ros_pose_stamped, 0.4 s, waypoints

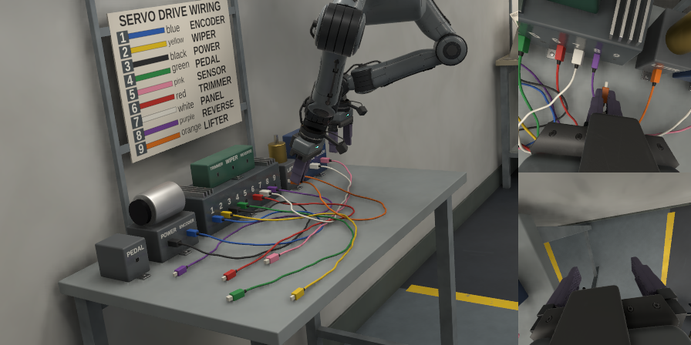R 221 -239 847, 9 -2 -100, -29 -96 -1, 94. L 251 270 890, 41 -12 -91, -28 -96 0, 11. Base. Camera -197 2014 1411, 29 -92 -27, -96 -27 -11
right_pose: {position: {x: 0.2215, y: -0.2388, z: 0.8473}, orientation: {x: 0.988, y: -0.149, z: 0.048, w: 0.003}}
right_gripper: {position: 0.0940}
left_pose: {position: {x: 0.2513, y: 0.2697, z: 0.8903}, orientation: {x: 0.966, y: -0.137, z: 0.216, w: 0.031}}
left_gripper: {position: 0.0107}
base: {forward: 0.0000, left: 0.0000, turn_left: 0.000}

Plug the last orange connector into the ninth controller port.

right_pose: {position: {x: 0.2214, y: -0.2380, z: 0.8469}, orientation: {x: 0.989, y: -0.141, z: 0.047, w: 0.002}}
left_pose: {position: {x: 0.2758, y: 0.2496, z: 0.8763}, orientation: {x: 0.963, y: -0.158, z: 0.215, w: 0.035}}
left_gripper: {position: 0.0000}
base: {forward: -0.0001, left: 0.0000, turn_left: 0.000}
